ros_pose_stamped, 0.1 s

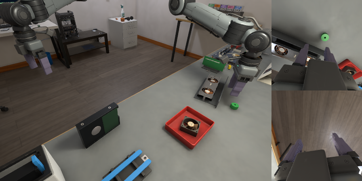R 562 -153 145, 0 0 -100, 0 -100 0, 94. L 211 614 82, 0 0 -100, 99 15 0, 50. Base. Camera 838 474 439, -70 -38 -61, -48 88 1
right_pose: {position: {x: 0.5618, y: -0.1525, z: 0.1445}, orientation: {x: 1.000, y: 0.000, z: 0.000, w: 0.000}}
right_gripper: {position: 0.0940}
left_pose: {position: {x: 0.2111, y: 0.6142, z: 0.0817}, orientation: {x: 0.652, y: 0.758, z: 0.000, w: 0.001}}
left_gripper: {position: 0.0497}
base: {forward: 0.0000, left: 0.0000, turn_left: 0.000}

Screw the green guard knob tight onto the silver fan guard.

right_pose: {position: {x: 0.5621, y: -0.1523, z: 0.1448}, orientation: {x: 1.000, y: 0.000, z: 0.000, w: 0.000}}
left_pose: {position: {x: 0.2259, y: 0.6328, z: 0.0798}, orientation: {x: 0.488, y: 0.873, z: 0.001, w: 0.001}}
left_gripper: {position: 0.0476}
base: {forward: -0.0001, left: 0.0000, turn_left: 0.000}
